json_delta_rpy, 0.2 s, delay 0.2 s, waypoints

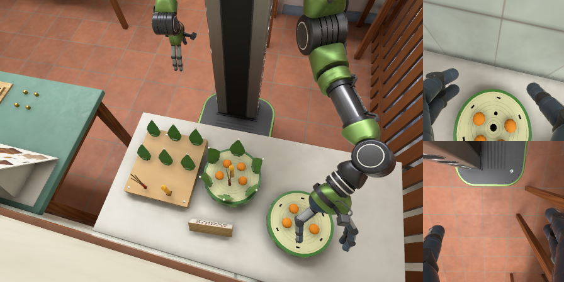R 28 -224 862, -1 0 -100, 100 10 -1, 126, tips 0 -75 146, 12 74 147, -12 74 147. L 670 377 1010, 69 11 -71, 15 -99 0, 89, tips 0 53 146, 12 -53 147, -12 -53 147. Base. Camera 774 186 1713, -39 -19 -90, -25 96 -9

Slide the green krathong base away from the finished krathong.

{"right": {"position": {"x": 7.2, "y": -0.4, "z": -0.5}, "rotation": {"roll": 0.2, "pitch": 0.1, "yaw": 0.2}, "index": {"index_x": 0.0, "index_y": -0.1, "index_z": 0.1}, "middle": {"middle_x": 0.0, "middle_y": -0.1, "middle_z": 0.1}}, "left": {"position": {"x": 7.9, "y": -1.1, "z": -4.8}, "rotation": {"roll": 0.0, "pitch": 0.4, "yaw": 0.0}, "thumb": {"thumb_x": 0.0, "thumb_y": 0.3, "thumb_z": 0.0}, "index": {"index_x": 0.0, "index_y": -0.5, "index_z": -0.1}, "middle": {"middle_x": 0.0, "middle_y": -0.5, "middle_z": -0.1}}}
